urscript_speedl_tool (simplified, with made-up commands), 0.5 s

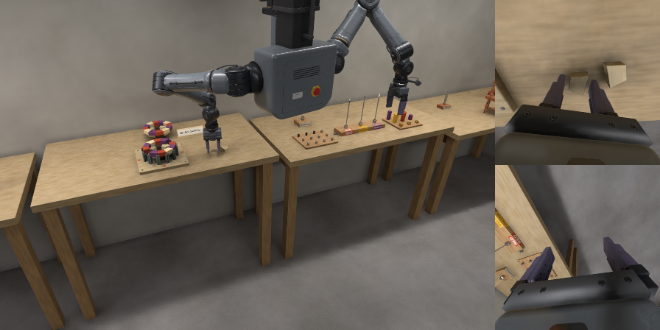R 733 674 1656, 0 100 0, 20 0 -98, 94. L -198 895 1653, 0 100 0, 99 0 12, 46. Base. Camera 1782, -1 51 86, 100 2 0

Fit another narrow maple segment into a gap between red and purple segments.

right: speedl(in_tool([0.000, 0.000, 0.000, 0.00, 0.00, 0.00]), a=5)
right: rq_move(0)
left: speedl(in_tool([0.000, 0.000, -0.006, 0.00, 0.00, -0.01]), a=5)
left: rq_move(198)
set_base([0.000, 0.000, 0.000])
